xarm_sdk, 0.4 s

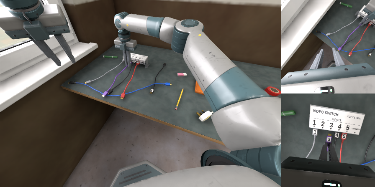R 774 -115 845, 2 -2 -100, -61 -79 0, 7. L 547 152 1047, 34 6 -94, 14 -99 -1, 38. Camera 131 -21 1253, 64 -19 -74, -28 -96 0
right.set_servo_cartesian([773.9, -115.2, 845.5, 179.8, -1.9, -37.7])
right.set_gripper_position(48)
left.set_servo_cartesian([546.9, 152.5, 1047.2, -179.5, -19.9, 8.0])
left.set_gripper_position(252)

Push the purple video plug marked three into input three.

right.set_servo_cartesian([774.1, -115.6, 845.6, 179.8, -1.9, -37.7])
right.set_gripper_position(2)
left.set_servo_cartesian([547.0, 152.3, 1047.1, -179.5, -19.9, 8.1])
left.set_gripper_position(256)
